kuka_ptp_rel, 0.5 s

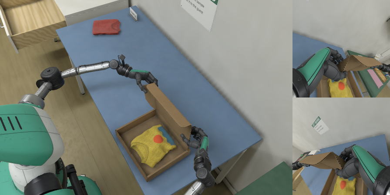R joints 77 44 -47 68 122 -56 23, 668 -157 267, -14 94 -31, 99 14 -3, 40, tips 15 19 124, 21 74 126, 4 75 125, -12 75 122, -27 77 109. L joints 82 54 -63 84 126 -38 32, 648 134 270, -4 -95 -30, -100 3 3, 40, tips 15 -20 124, 21 -75 125, 4 -74 125, -13 -75 121, -28 -77 109. Torso joints 198. Base. Camera 245 -504 1194, 31 52 -80, 87 -50 1

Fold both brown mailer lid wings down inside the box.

R: PTP_REL {A1 0.13, A2 2.11, A3 1.77, A4 -2.65, A5 1.12, A6 -3.91, A7 -0.39}
R: GRIP(81.6)
R: SET_thumb({thumb_x -0.2, thumb_y -19.9, thumb_z 0.1})
R: SET_index({index_x 0.1, index_y 20.4, index_z 0.6})
R: SET_middle({middle_x -0.3, middle_y 21.6, middle_z 0.0})
R: SET_ring({ring_x 0.4, ring_y 20.2, ring_z 0.1})
R: SET_little({little_x -0.1, little_y 16.2, little_z -1.6})
L: PTP_REL {A1 -1.35, A2 3.95, A3 2.28, A4 0.04, A5 2.06, A6 -3.16, A7 -0.41}
L: GRIP(80.0)
L: SET_thumb({thumb_x -0.2, thumb_y 20.1, thumb_z 0.4})
L: SET_index({index_x 0.0, index_y -19.3, index_z 0.9})
L: SET_middle({middle_x -0.7, middle_y -21.4, middle_z 0.0})
L: SET_ring({ring_x -0.2, ring_y -19.8, ring_z 0.2})
L: SET_little({little_x -0.3, little_y -17.4, little_z -2.7})
